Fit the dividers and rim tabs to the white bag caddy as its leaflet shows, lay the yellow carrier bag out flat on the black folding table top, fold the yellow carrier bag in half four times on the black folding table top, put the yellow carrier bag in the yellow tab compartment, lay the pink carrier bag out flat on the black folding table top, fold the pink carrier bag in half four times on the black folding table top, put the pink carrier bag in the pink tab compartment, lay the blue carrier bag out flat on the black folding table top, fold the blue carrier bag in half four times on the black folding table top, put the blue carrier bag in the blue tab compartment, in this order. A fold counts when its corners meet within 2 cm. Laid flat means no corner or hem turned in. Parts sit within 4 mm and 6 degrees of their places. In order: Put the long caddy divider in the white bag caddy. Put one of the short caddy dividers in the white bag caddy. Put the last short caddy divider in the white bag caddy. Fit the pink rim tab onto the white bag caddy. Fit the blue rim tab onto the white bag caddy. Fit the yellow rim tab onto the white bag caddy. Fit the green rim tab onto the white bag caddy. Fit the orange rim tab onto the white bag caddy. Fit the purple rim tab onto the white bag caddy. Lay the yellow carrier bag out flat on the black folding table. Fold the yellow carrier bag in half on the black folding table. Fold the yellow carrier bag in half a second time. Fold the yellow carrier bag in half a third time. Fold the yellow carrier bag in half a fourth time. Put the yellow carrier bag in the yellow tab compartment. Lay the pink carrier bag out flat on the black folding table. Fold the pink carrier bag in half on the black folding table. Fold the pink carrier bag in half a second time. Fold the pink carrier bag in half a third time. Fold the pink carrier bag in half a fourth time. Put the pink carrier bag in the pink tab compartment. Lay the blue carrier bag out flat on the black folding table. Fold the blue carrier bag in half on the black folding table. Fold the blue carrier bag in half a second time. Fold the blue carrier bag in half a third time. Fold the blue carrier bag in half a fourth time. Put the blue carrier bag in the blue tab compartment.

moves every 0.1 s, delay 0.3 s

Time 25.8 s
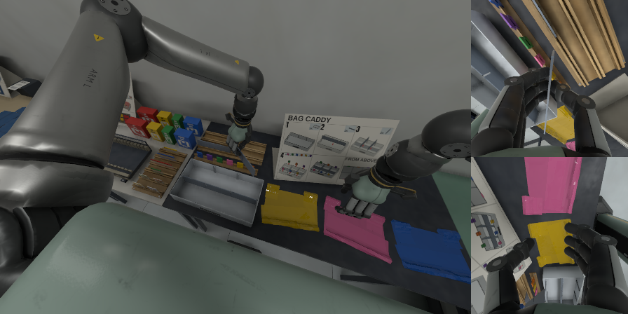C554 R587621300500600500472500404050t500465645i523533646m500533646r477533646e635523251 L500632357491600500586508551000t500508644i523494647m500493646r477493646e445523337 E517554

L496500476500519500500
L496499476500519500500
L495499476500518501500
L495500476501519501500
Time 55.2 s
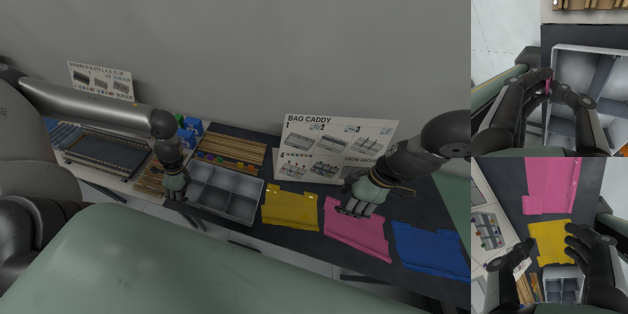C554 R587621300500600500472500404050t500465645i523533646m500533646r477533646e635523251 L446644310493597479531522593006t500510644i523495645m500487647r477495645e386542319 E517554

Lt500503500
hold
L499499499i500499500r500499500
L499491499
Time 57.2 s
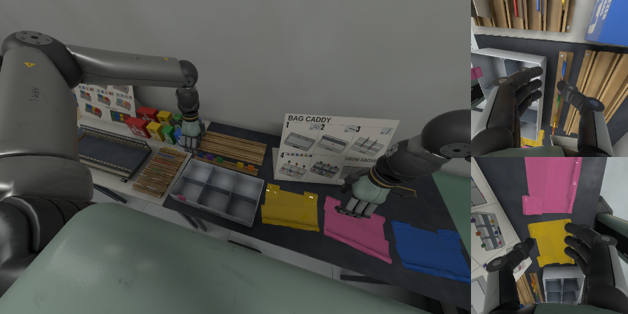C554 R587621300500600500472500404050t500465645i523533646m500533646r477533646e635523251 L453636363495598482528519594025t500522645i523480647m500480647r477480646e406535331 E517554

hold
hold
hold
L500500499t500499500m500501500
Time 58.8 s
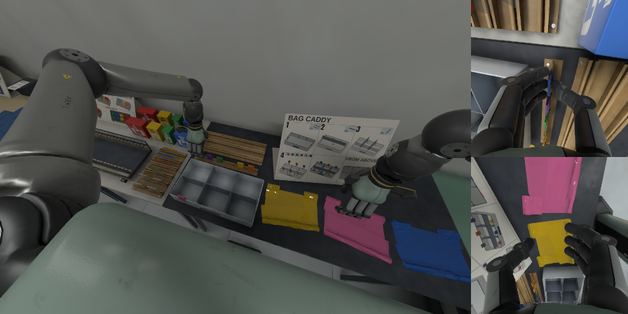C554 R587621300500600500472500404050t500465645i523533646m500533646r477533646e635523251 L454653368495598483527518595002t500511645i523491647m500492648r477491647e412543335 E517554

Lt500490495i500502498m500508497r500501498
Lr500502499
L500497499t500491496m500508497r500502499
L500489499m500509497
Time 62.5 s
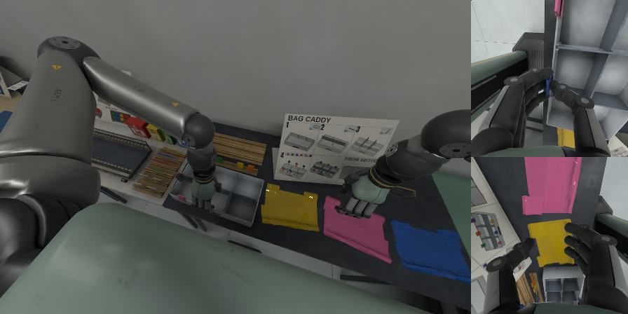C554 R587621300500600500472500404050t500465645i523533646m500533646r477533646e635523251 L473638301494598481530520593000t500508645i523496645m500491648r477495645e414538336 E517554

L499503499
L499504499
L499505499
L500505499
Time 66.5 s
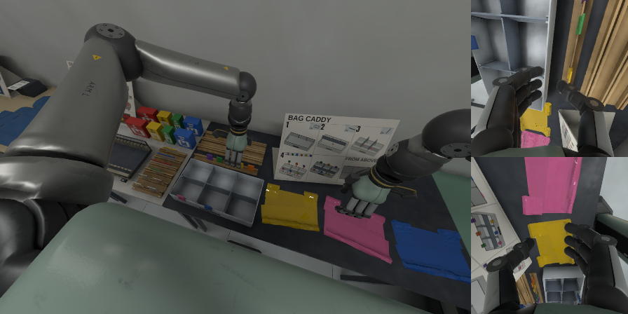C554 R587621300500600500472500404050t500465645i523533646m500533646r477533646e635522251 L500635347495598482528519594024t500522645i523480647m500480647r477480647e437534340 E517554

L500513500e505509501
L498505499e500506501
L498501499501500500500
hold
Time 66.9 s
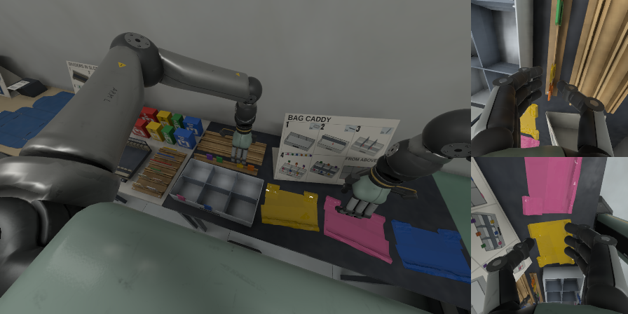C554 R587621299500600500472500404050t500465645i523533646m500533646r477533646e635522251 L504642354495598482527519595024t500522645i523480647m500480647r477480647e445538341 E517554

Lt500499500r500501500
L499502499t500496500i500504500m500504500r500505500
L499508499t500495500i500505500m500505500r500506500
L499513499t500495500m500505500r500506500
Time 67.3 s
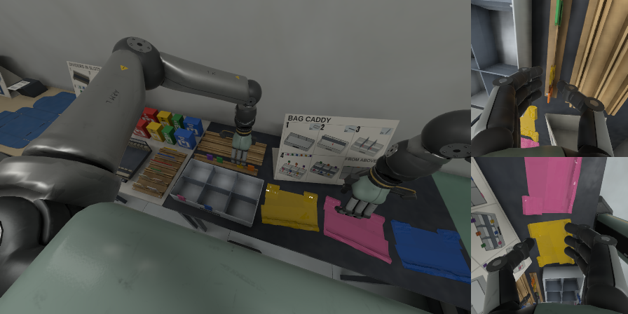C554 R587621300500600500472500404050t500465645i523533646m500533646r477533646e635523251 L504645354495598483527518595024t500522645i523480647m500480647r477480647e445540341 E517554

L499515499t500495500i500505500m500505500r500506500
L499514499t500495500i500505500m500505500r500506500
L499510499t500495500i500505500m500505500r500506500
L499505499t500495500i500505500m500505500r500506500
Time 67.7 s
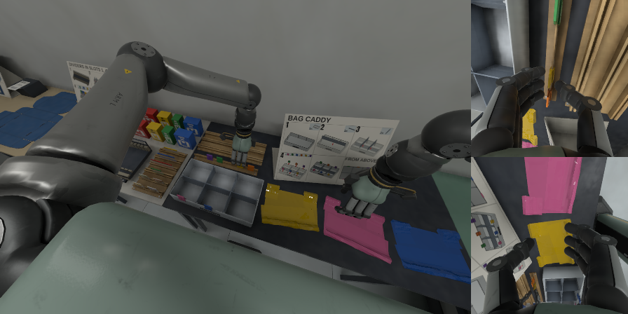C554 R587621300500600500472500404050t500465645i523533646m500533646r477533646e635523251 L504649354495598483527518595015t500517645i523485647m500485647r477486647e446542341 E517554

L499502499t500495500i500505500m500505500r500506500
Lt500495500i500505500m500505500
Lt500495500i500505500m500501500
Lt500498499i500501500m500502499r500502499
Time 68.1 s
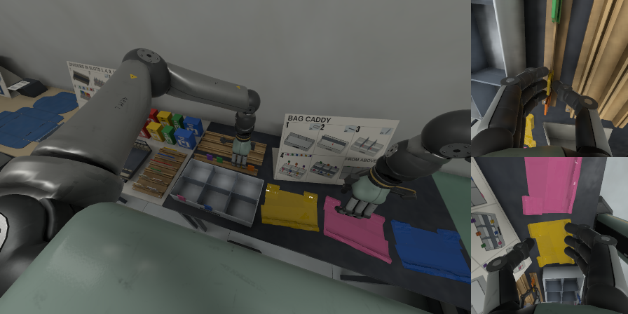C554 R587621299500600500472500404050t500465645i523533646m500533646r477533646e635523251 L504653354495598483527518595004t500512645i523490647m500490647r477492647e447545341 E517554

Lt500495497i500501499m500504498r500503498
Lt500493496i500502498m500507497r500504498
hold
Lt500493497i500502499m500507497r500503499
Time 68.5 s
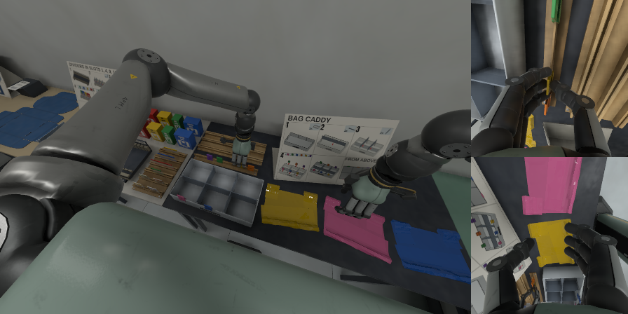C554 R587621300500600500472500404050t500465645i523533646m500533646r477533646e635523251 L504653354495598483527517595001t500509645i523494647m500490647r477496647e447545341 E517554

hold
hold
L499499499m500508497
hold
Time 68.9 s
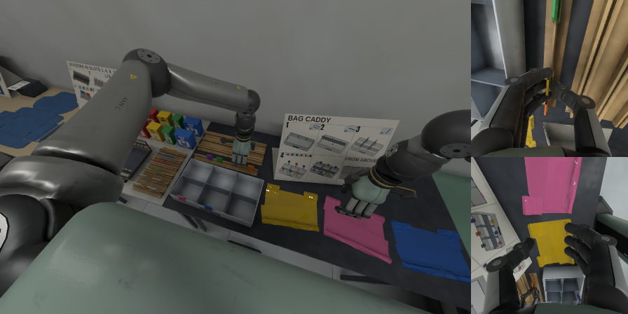C554 R587621300500600500472500404050t500465645i523533646m500533646r477533646e635523251 L504653354495598483527517595000t500508644i523496645m500491647r477499645e447545341 E517554

hold
L498488499
L498476498
L499465496
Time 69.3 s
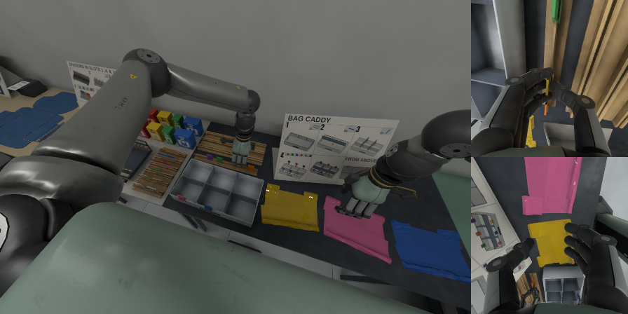C554 R587621300500600500472500404050t500465645i523533646m500533646r477533646e635523251 L504653354495598483527517595000t500508644i523497645m500490647r477500645e447545341 E517554

L499460490
L498471472
L496487456499501500500e488493499
L495497449e492498499
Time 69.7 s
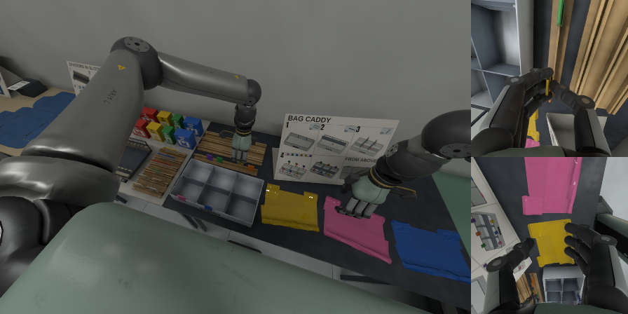C554 R587621299500600500472500404050t500465645i523533646m500533646r477533646e635523251 L503644353495599484527517595000t500508644i523497645m500490647r477500645e444539341 E517554

L496499447499501500500
L495500446
L495500448499501501500
L495500447
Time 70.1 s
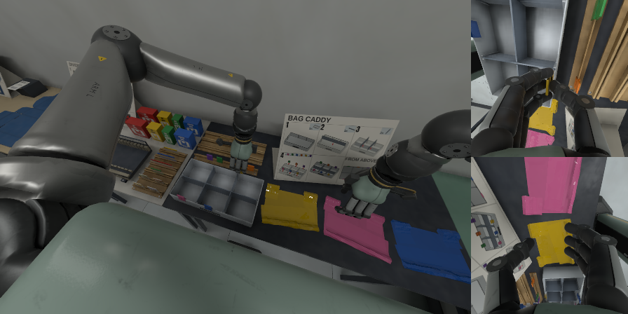C554 R587621300500600500472500404050t500465645i523533646m500533646r477533646e635523251 L503636337495598483528517594000t500508644i523497645m500490647r477500645e439535340 E517554

L496500447e511505501
L496500449499501500500e512504502
L496501453e514506502
L497504465e514507501
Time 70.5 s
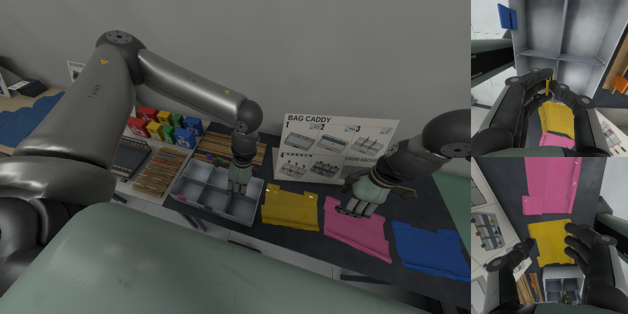C554 R587621300500600500472500404050t500465645i523533646m500533646r477533646e635523251 L501636311494598483529518594000t500508644i523497645m500490647r477500645e439537341 E517554

L498505477499500500500
L499503489
L499501497499500500500
hold
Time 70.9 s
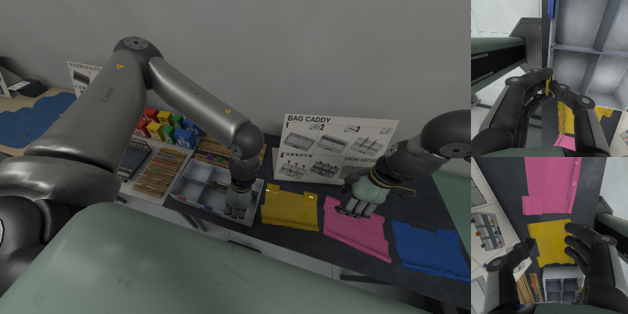C554 R587621300500600500472500404050t500465645i523533646m500533646r477533646e635523251 L500638293494598482530519594000t500508644i523497645m500490647r477500645e446539341 E517554

hold
hold
L499500499499502500500
L499500499499503501500t500495498m500509497
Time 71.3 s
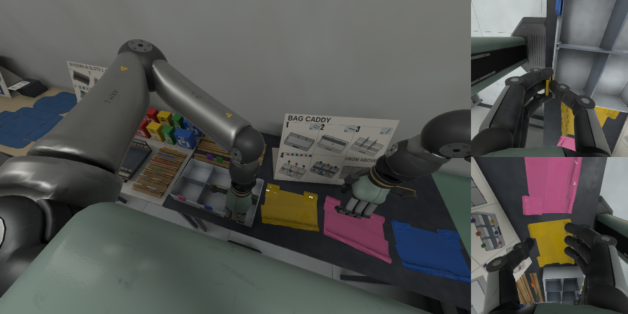C554 R587621300500600500472500404050t500465645i523533646m500533646r477533646e635523251 L500638291494598481530520593000t500508644i523497645m500490647r477500645e447541341 E517554

hold
L500500500
L499502500
L499504499
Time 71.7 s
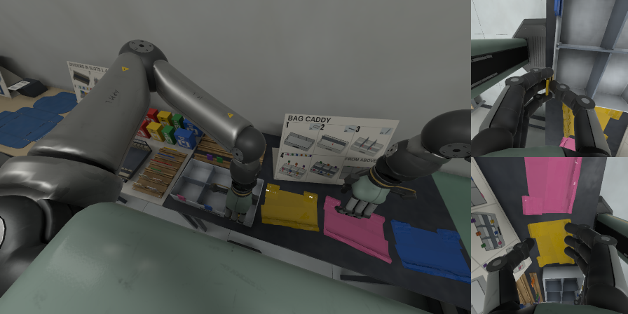C554 R587621300500600500472500404050t500465645i523533646m500533646r477533646e635523251 L500638291492598480532521592000t500508644i523497645m500490647r477500645e448541341 E517554

L499504499
L499505499
L499505499
L499505499
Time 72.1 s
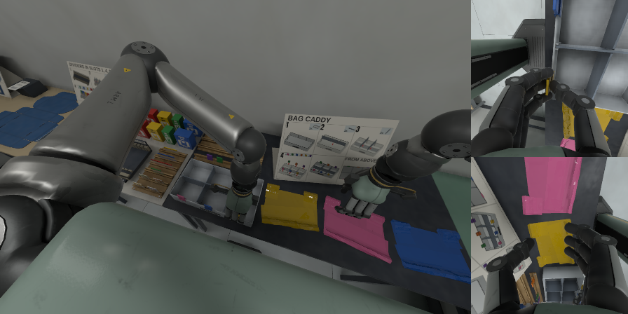C554 R587621300500600500472500404050t500465645i523533646m500533646r477533646e635523251 L501640291492598480532521592000t500508644i523497645m500491647r477500645e448541341 E517554

L499505499
L499505500
L499505500
hold
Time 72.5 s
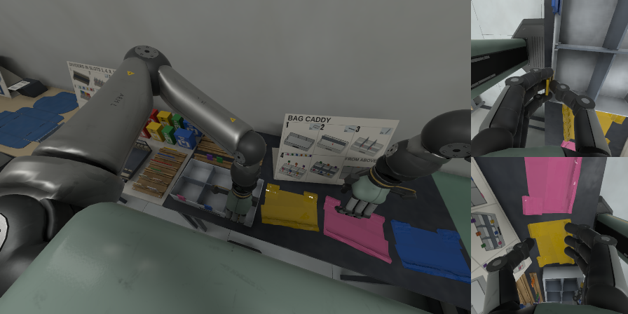C554 R587621300500600500472500404050t500465645i523533646m500533646r477533646e635523251 L501642291492598480532521592000t500508644i523497645m500491647r477500645e449543341 E517554

L499500499500500500500
hold
hold
Lt500496499m500507498
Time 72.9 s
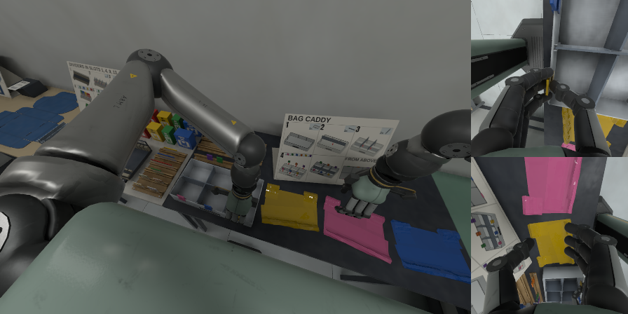C554 R587621300500600500472500404050t500465645i523533646m500533646r477533646e635523251 L501644291492598480532521592000t500508644i523497645m500491647r477500645e449545341 E517554

Lt500499500m500502499
Lt500501500m500499500r500499500
Li500499500
Lt500501499i500498500r500498500
Lt500501499m500499499r500498500
Lt500504499i500496500m500497499r500496500
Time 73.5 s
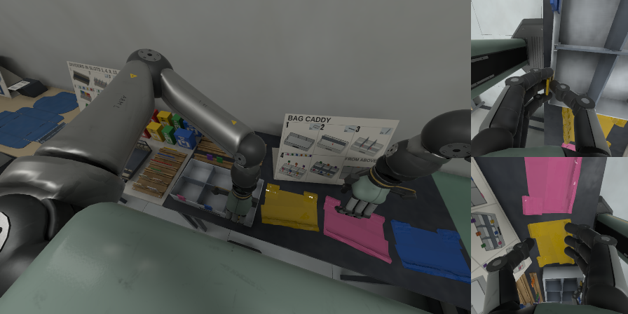C554 R587621300500600500472500404050t500465645i523533646m500533646r477533646e635523251 L501644291492598480532521592001t500509645i523497645m500490648r477500645e449545342 E517554

Lt500507500i500492501m500493499r500489501
Lt500511501i500488502m500491500r500485502
Lt500510501i500488501r500485501
Li500491501m500496500r500490501
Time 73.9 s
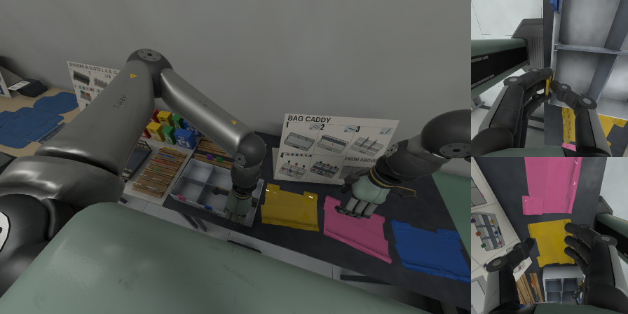C554 R587621300500600500472500404050t500465645i523533646m500533646r477533646e635523251 L501644291492598480532521592004t500510644i523495645m500488647r477498645e449545341 E517554

hold
Lr500497500
hold
L499496499r500499500
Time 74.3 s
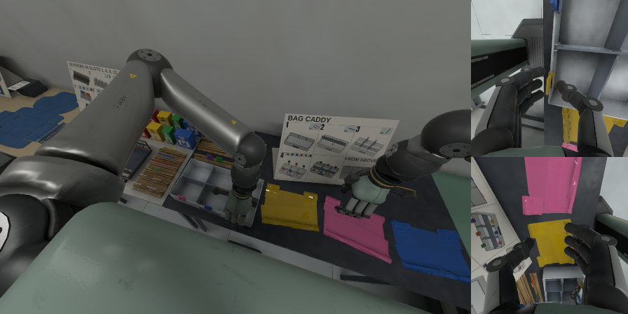C554 R587621300500600500472500404050t500465645i523533646m500533646r477533646e635523251 L501644291492598480532521592022t500520645i523483646m500480647r477483646e449545341 E517554

L499484500
L497474505
L493477520
L488486535500499500500e470481498
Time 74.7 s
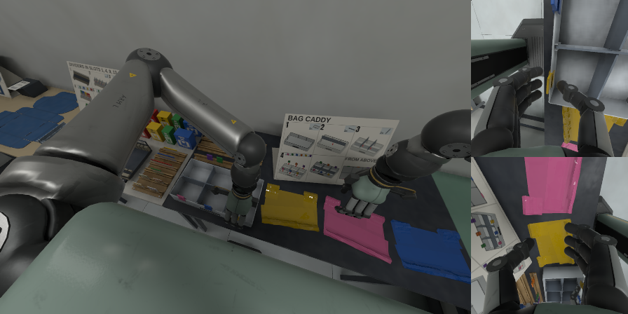C554 R587621300500600500472500404050t500465645i523533646m500533646r477533646e635523251 L501643291492598480532522592024t500522645i523481647m500480647r477480646e449544341 E517554

L485494544e470476496
L484498548501499499500e474481494
L485500549e475491496
L485501548501499500500e480497497
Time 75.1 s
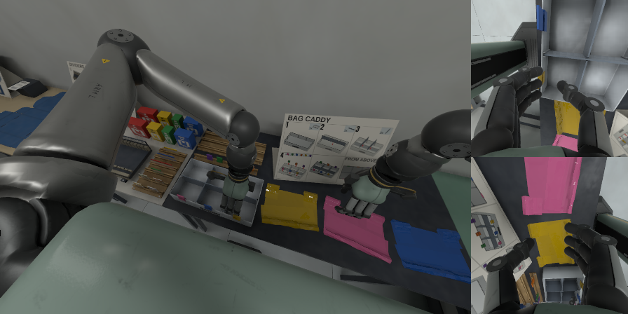C554 R587621300500600500472500404050t500465645i523533646m500533646r477533646e635523251 L497634302492598480531521593024t500522645i523481647m500480647r477480646e441536341 E517554

L485501548501498500500e484497497
L485501549e486500498
L485501547502499499500e490500498
L484501546
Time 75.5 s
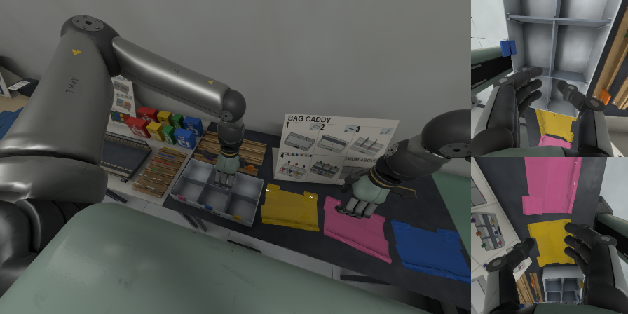C554 R587621300500600500472500404050t500465645i523533646m500533646r477533646e635523251 L491634321493598481530520593024t500522645i523481647m500480647r477480646e430531339 E517554

L485500547501499500500
L485502547501499500500
L488510538502499500500
L491517528
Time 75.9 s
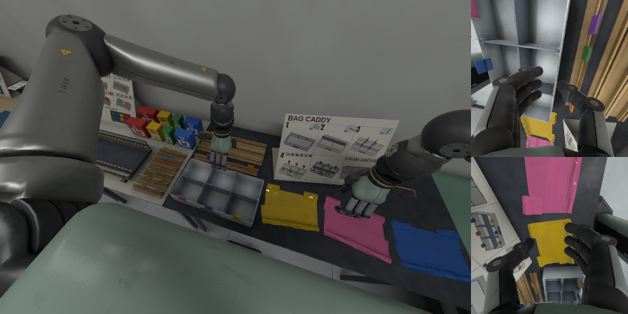C554 R587621300500600500472500404050t500465645i523533646m500533646r477533646e635523251 L484635345495598482528519594024t500522645i523481647m500480647r477480646e424530337 E517554

L495520514
L499517503
L500510499
hold
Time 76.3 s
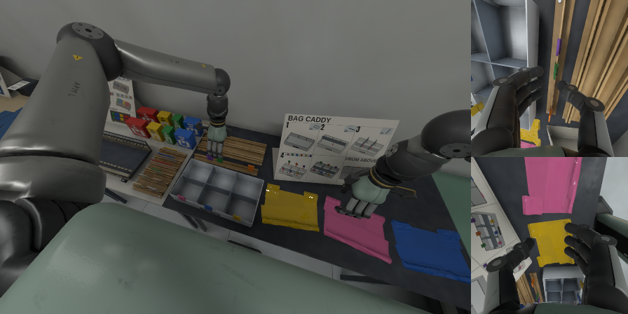C554 R587621300500600500472500404050t500465645i523533646m500533646r477533646e635523251 L479641361495598483527518595024t500522645i523481647m500480647r477480646e426533338 E517554

hold
L499500499t500499500
L499505499t500496500i500504500m500504500r500503500
L499511499t500495500i500505500m500505500r500505500
L499514499t500495500m500505500
